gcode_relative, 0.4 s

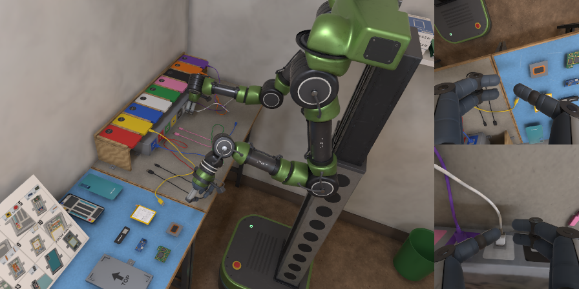R 618 -228 36, 18 -1 -98, -17 99 -4, 15, tips 0 -17 130, 12 16 131, -12 16 131. L 328 332 122, 8 1 -100, 34 94 3, 18, tips 0 18 129, 12 -17 131, -12 -17 131. Base. Camera 83 1015 1063, 21 -70 -68, -93 -36 9

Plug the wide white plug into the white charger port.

T1 G91 G1 X6.1 Y2.6 Z-0.6 A0.1 B-1.7 C-0.9 S15.4
T2 G91 G1 X-0.4 Y0.0 Z0.1 A0.0 B0.0 C0.0 S18.3
